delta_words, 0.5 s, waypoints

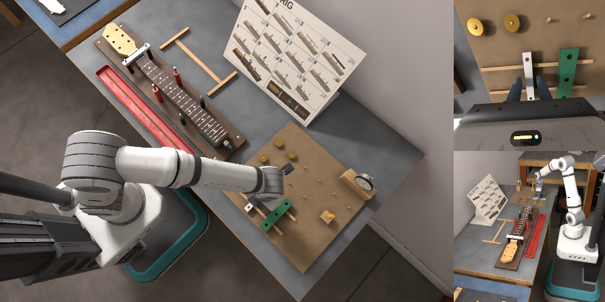R 87 868 127, 0 100 0, 70 0 -71, 31. Camera 891, -2 95 31, 100 2 0

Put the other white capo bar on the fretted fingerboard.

R down 2 tipaway 0 close 31
